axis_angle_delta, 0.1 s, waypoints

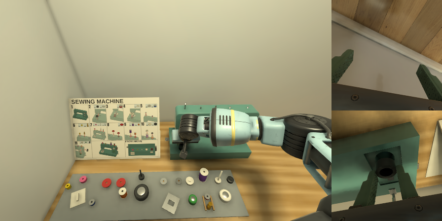R 575 -221 853, 40 -10 -91, 24 97 0, 33. L 46 355 372, 3 12 -99, -100 1 -3, 110. Base. Head -15 38. Camera 158 -23 1399, 76 -21 -61, -26 -96 0

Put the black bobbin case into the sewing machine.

right position: 0.1 0.2 -0.4; gripper: 2.3
left position: 0.1 0.0 0.1; rotation: 0.08 -0.32 -0.95 0.2
base: 0.0 0.0 0.0
